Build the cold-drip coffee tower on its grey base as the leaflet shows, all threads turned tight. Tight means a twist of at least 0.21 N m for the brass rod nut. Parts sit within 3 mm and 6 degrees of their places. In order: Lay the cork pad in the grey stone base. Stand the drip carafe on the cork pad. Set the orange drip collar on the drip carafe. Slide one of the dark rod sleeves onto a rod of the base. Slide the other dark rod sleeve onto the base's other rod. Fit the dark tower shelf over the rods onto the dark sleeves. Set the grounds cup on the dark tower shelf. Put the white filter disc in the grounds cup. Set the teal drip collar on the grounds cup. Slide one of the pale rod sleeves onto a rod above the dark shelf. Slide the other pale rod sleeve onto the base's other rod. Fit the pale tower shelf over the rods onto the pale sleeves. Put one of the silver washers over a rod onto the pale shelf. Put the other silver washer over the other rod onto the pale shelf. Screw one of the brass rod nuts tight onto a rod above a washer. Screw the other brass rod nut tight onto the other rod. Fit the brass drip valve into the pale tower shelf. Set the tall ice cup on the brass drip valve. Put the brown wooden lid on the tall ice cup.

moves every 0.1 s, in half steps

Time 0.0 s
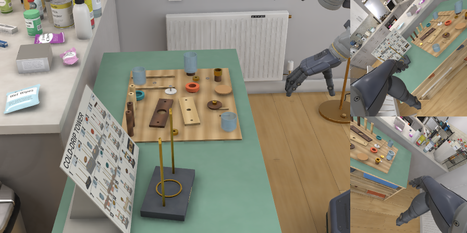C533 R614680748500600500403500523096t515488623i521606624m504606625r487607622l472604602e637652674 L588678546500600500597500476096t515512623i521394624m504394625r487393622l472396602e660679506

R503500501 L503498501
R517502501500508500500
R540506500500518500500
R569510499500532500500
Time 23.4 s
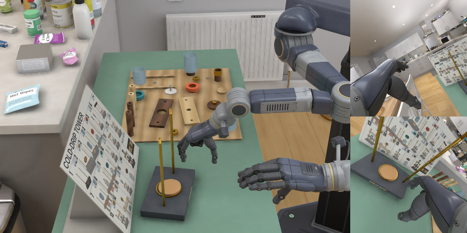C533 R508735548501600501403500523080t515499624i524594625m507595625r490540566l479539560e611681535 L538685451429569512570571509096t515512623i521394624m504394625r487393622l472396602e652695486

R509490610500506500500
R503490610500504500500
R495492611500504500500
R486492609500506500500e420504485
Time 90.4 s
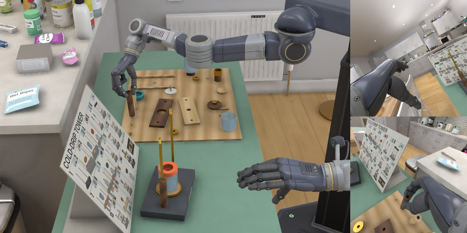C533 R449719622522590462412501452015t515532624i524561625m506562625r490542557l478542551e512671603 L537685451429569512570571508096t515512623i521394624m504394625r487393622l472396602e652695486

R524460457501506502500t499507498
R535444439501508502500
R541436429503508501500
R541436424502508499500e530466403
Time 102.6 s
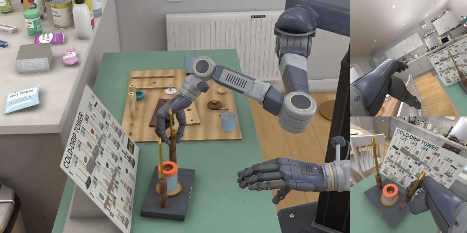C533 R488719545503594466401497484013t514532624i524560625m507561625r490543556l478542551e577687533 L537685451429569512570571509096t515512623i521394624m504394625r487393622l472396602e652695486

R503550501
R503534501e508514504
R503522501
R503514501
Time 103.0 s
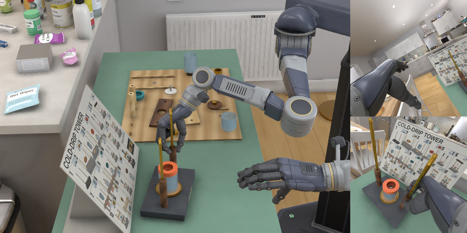C533 R488726545503594466401497484013t514532624i524560625m507561625r490543556l478542551e578692534 L537685451429569512570571509096t515512623i521394624m504394625r487393622l472396602e652695486

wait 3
Rt501508498i500497499m499494498
Rt500501500i500500501m500499500
Rt500498500i500502500m500501500
Rt500497500i500503500m501503500
Rt500496499i500504499m500504499
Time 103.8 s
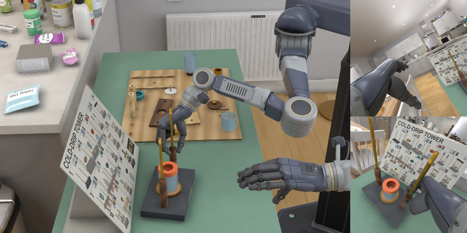C533 R488726545503594466401497484018t514530624i524562625m506564625r490543556l478542551e578692534 L538685451429569512570571509096t515512623i521394624m504394625r487393622l472396602e652695486

Rt500493500i500508500m500508500r500499502l500499501
Rt500485500i500516500m500515500r500498505l501497503
Rt500479500i500522500m500520500r500499504l501498505
Rt501481500i500520500m500518500r500497504
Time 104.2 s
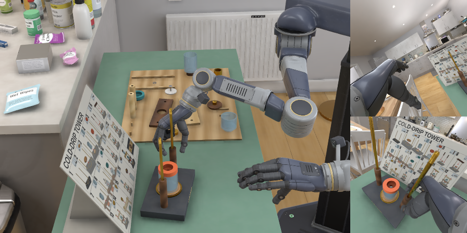C533 R488726545503594466401497484049t514515624i524578625m507579625r490542560l478539554e579692534 L538685451429569512570571509096t515512623i521394624m504394625r487393622l472396602e652695486

Rr500498504
Rl500500502
Rt500498500r500500502
Rr500500502l500500502
hold
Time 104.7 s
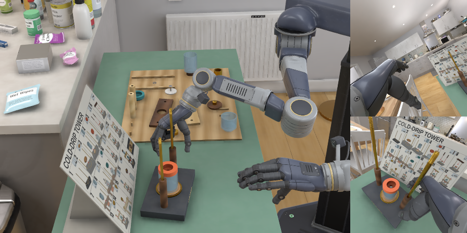C533 R488726545502594466401497484072t515503624i524590625m507590625r490540565l478539557e578692534 L538685451429569512570571509096t515512623i521394624m504394625r487393622l472396602e652695486

R501490502r500501501l501500502
R501472502r500501501
R500456506
R500452515
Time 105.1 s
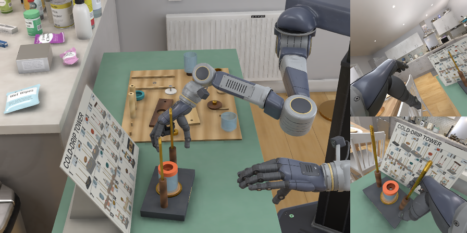C533 R488721545502594466401497484072t515503624i524590625m507590625r490540566l479539559e577690534 L537685451429569512570571509096t515512623i521394624m504394625r487393622l472396602e652695486

R495456539
R490466570e441474506
R487480592502502499500e429482514
R487498598506506500500e435498520
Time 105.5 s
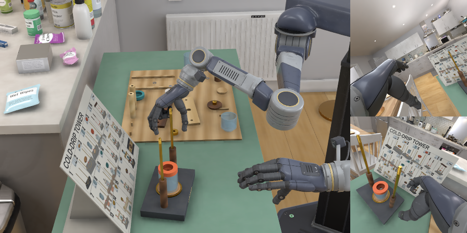C533 R486714559502594467401497485072t515503624i524590625m507590625r490540566l479539559e566685535 L538685451429569512570571509096t515512623i521394624m504394625r487393622l472396602e652695486

R489512600509510501500e444512524
R491522599511512501500e449518526
R492526597513512500500e451518530
R492526597513512500500
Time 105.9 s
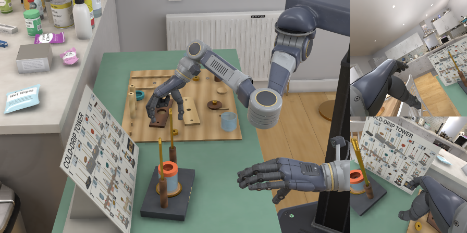C533 R483718581499597474400497493072t515503624i524590625m507590625r490540566l479539559e554688541 L537685451429569512570571509096t515512623i521394624m504394625r487393622l472396602e652695486

R492528597512512498500
R490528597512512498500
R490528597513512500500e456520541
R492528597513512500500e459516542
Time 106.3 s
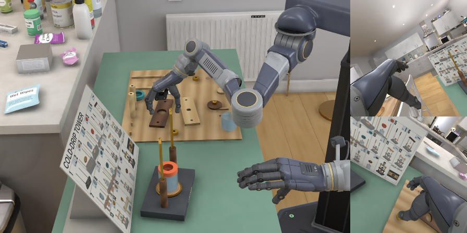C533 R480725602498599483400499502072t515503624i524590625m507590625r490540566l479539559e543693550 L537685451429569512570571509096t515512623i521394624m504394625r487393622l472396602e652695486

R492526597514512498500e461518544
R492526597514512498500e463520549
R492526597512512498500e465520551
R492526597512512498500e467518550
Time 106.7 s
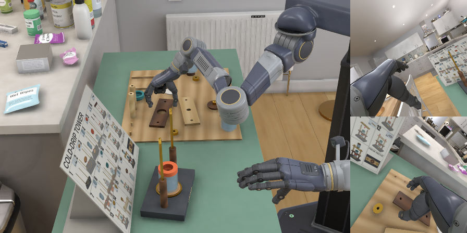C533 R478731624499600492401500510072t515503624i524590625m507590625r490540566l479539559e534697561 L537685451429569512570571508096t515512623i521394624m504394625r487393622l472396602e652695486

R492534588512510498500e476520545
R493544573510510499500e488524535
R497548551506508500500
R501546525
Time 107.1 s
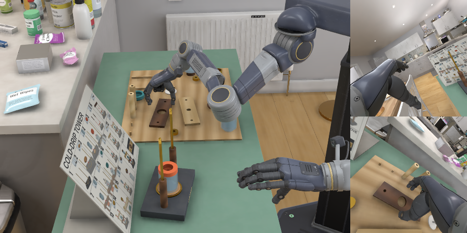C533 R476741640501600499402501517072t515503624i524590625m507590625r490540566l479539559e530701570 L537685451429569512570571508096t515512623i521394624m504394625r487393622l472396602e651695486

R502532508503500501500
R503514501
hold
hold
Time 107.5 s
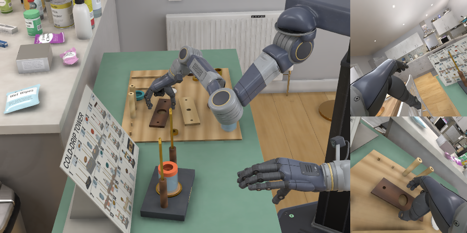C533 R476745641500600500402500517072t515503624i524590625m507590625r490540566l479539559e531704571 L537685451429569512570571509096t515512623i521394624m504394625r487393622l472396602e651695486

hold
hold
R503510501
R503524501
R500528500
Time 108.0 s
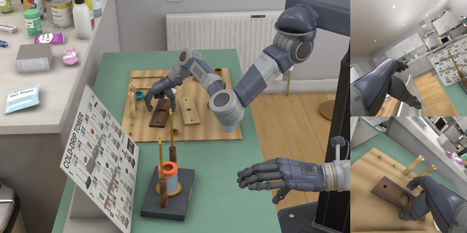C533 R476749641500600500402500517072t515503624i524590625m507590625r490540566l479539559e532705571 L537685451429569512570571509096t515512623i521394624m504394625r487393622l472396602e651695486

R502524499
R503514501
Re501496496
hold
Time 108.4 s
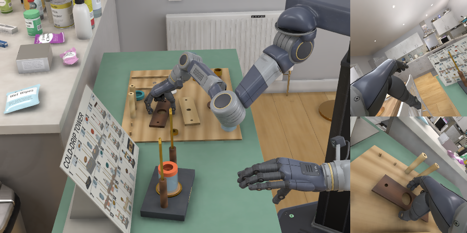C533 R476751641500600500402500517072t515503624i524590625m507590625r490540566l479539559e532707571 L538685451429569512570571509096t515512623i521394624m504394625r487393622l472396602e651695486

hold
Rm499501500
hold
Rm499502501
hold
Rt500505500i500496500m500496501
Rt500506500i500495500m500495500
R504502501t500506500i500495500
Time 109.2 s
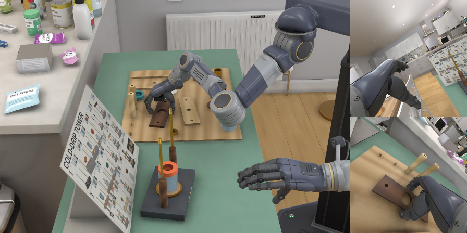C533 R476751641499600501402499517066t515507624i524587625m506589625r490540566l479539559e532706571 L537685451429569512570571509096t515512623i521394624m504394625r487393622l472396602e651695486

Rt500505500i500495500m500495500
Rt500505500i500495500m500495500
Rt500505500i500495500m500495500
Rt500505500i500495500m500495500
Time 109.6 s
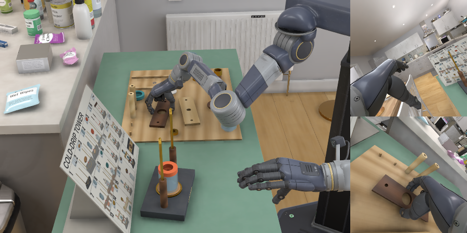C533 R476751641500600500402500517057t515511624i524582625m506583625r490540566l479539559e532706570 L537685451429569512570571509096t515512623i521394624m504394625r487393622l472396602e651695486

Rt500505500i500499500m500495500
Rt500500501m500499500
Rt500505500i499498500m500499500r500500499
Rt501509500i499495500m500497500r500500497l500500498
Rt501512499i499494500m500495499
Rm500494499r500500497l501500497
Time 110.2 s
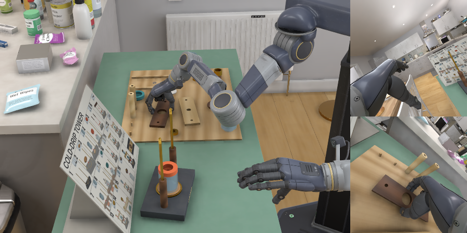C533 R476751641500600500402500517055t515512625i524581626m506582625r490540564l479539558e532706571 L537685451429569512570571509096t515512623i521394624m504394625r487393622l472396602e651695486

R503500501t501512499i500493499m500494499r500500497
R503494501l501501498
R503476501r500500497l500500498
R503458501
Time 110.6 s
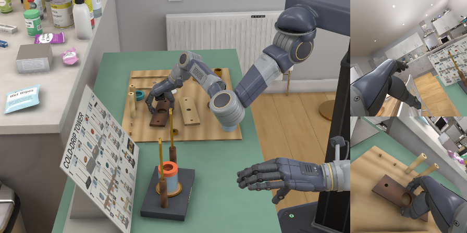C533 R476749641500600500402500517054t515512625i524581625m506581625r491540561l479540555e532706571 L537685451429569512570571509096t515512623i521394624m504394625r487393622l472396602e651695486

R503450501r499500497l500500498
R503452501
R502468499
Rr500501498l500501498
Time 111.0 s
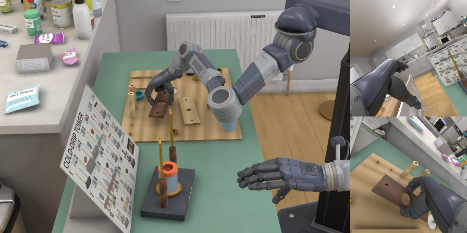C533 R476740641500600500402500517054t515512625i524581625m506581625r490540558l479540553e530702571 L537685451429569512570571509096t515512623i521394624m504394625r487393622l472396602e652695486

hold
hold
hold
R498484482t500512499i499494500r500502499l500501499e504488480
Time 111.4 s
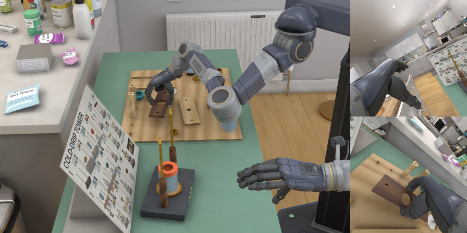C533 R476740641500600500402500518054t515512625i524581625m506581625r490541557l478541551e530702571 L537685451429569512570571509096t515512623i521394624m504394625r487393622l472396602e651695486

R494466460t500511499i499495500m500495499e510480465
R489450437t500510499m500496499e519478454
R484440421t500509499e527476446
R484434415e529470445
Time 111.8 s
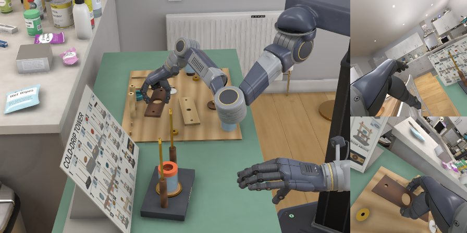C533 R473729626500600500402500517054t515512624i524581625m506581625r490543556l478542551e533697561 L537685451429569512570571509096t515512623i521394624m504394625r487393622l472396602e652695486

R484434415i500496500m500496500e530468449
R485434417l500500501e531470453
R486436414t501508500r500500501e533472456
R490436413e535472458
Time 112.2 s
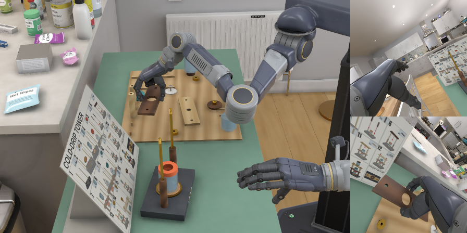C533 R469715607500600500402500518054t515512625i524581626m506581626r490543556l478542551e540691551 L537685451429569512570571509096t515512623i521394624m504394625r487393622l472396602e652695486

R493436410
R495438409
R497440411t500508499
R501442410500502500500
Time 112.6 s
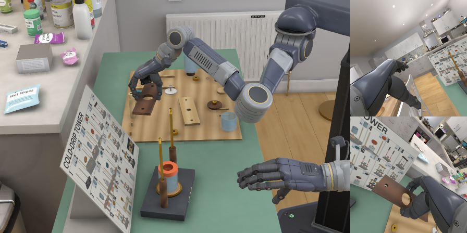C533 R468702587500600500402500518054t515512625i524581626m506581626r490543557l478542551e547685544 L537685451429569512570571509096t515512623i521394624m504394625r487393622l472396602e652695486

R505444408e537476472
R511446407e536474474
R516448405e538476475
R521452406e536484480
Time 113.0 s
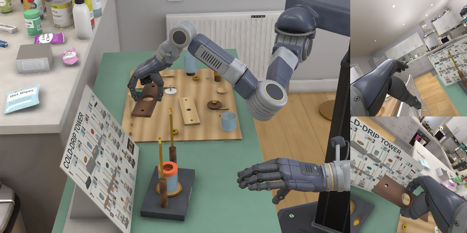C533 R470691565500600501402500519054t515512624i524581626m506581626r490543557l478542551e555680538 L537685451429569512570571509096t515512623i521394624m504394625r487393622l472396602e652695486

R525454406e535488483
R532460406e540482481
R537462405e537486484
R539460404e534486487
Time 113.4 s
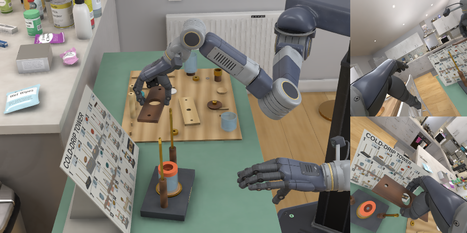C533 R477682544500600501402500519054t515512624i524581626m506581626r490543557l478542551e564677534 L537685451429569512570571509096t515512623i521394624m504394625r487393622l472396602e652695486

R537466409e528480489
R533480418e529486491
R529496430
R517516459
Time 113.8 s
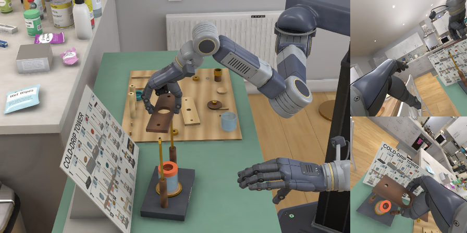C533 R483679527500600501402500518054t515512624i524581626m506581626r490543557l478542551e570674532 L538685451429569512570571509096t515512623i521394624m504394625r487393622l472396602e652695486

R508532485
R502524499
hold
hold
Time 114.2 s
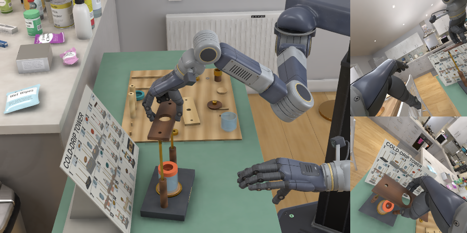C533 R484683526500600501402500518054t515512624i524581626m506581626r490543557l478542551e572677532 L537685451429569512570571509096t515512623i521394624m504394625r487393622l472396602e652695486

hold
hold
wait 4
R503504501500502500500
R503508501
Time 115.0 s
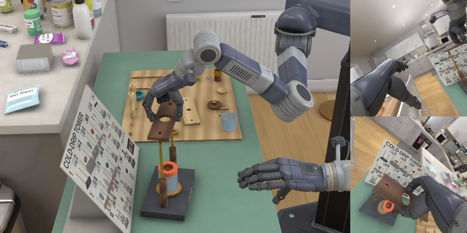C533 R484684526500600501402500519054t515512624i524581626m506581626r490543557l478542551e572678532 L538685451429569512570571509096t515512623i521394624m504394625r487393622l472396602e652695486

R503510501502502499500
R501508502
R501508502t502508500m499496499
R501508504
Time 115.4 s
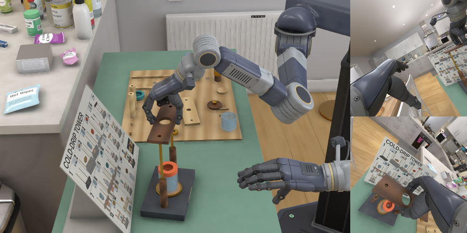C533 R484686526500600501402500520054t515512625i524581626m506581625r490543557l478542551e572679532 L537685451429569512570571509096t515512623i521394624m504394625r487393622l472396602e652695486

R503506503
R503500501
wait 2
Rt500508499
hold
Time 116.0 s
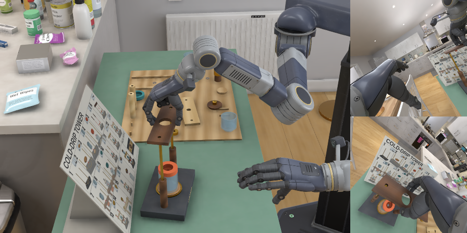C533 R484687526500600501402500520054t515512625i524581626m506581625r490543557l478542551e572680532 L537685451429569512570571509096t515512623i521394624m504394625r487393622l472396602e652695486

hold
R503508501500498500500t500513499i500494500m500494499l501500501
R501516504t501518498i500491499m500492498l501500500
R501518504t501519498
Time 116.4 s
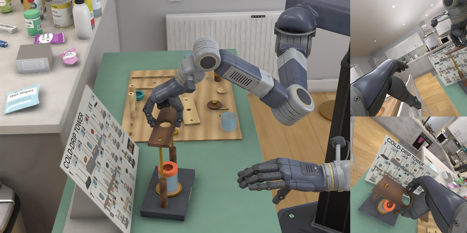C533 R484689526501600501402500519053t515513624i524581626m506581625r490543557l478542552e573681532 L538685451429569512570571509096t515512623i521394624m504394625r487393622l472396602e652695486

R501516502t501519497i499490498m500491498
Ri499491499r499500499
R503502501l500500499
hold
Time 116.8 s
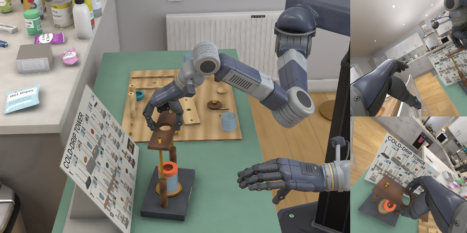C533 R484691526501600502402500519053t515513624i524581625m506581625r490543556l478542551e573683533 L537685451429569512570571509096t515512623i521394624m504394625r487393622l472396602e652695486

hold
R501514502
R501534502
R503544501
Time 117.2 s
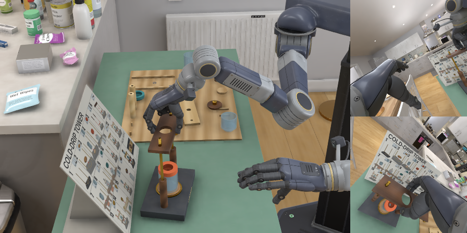C533 R484695526501600502402500519053t515513624i524581625m506581625r490543556l478542551e574686533 L538685451429569512570571509096t515512623i521394624m504394625r487393622l472396602e652695486

R503544501e511522503
R501546504
R503546503
R503546501
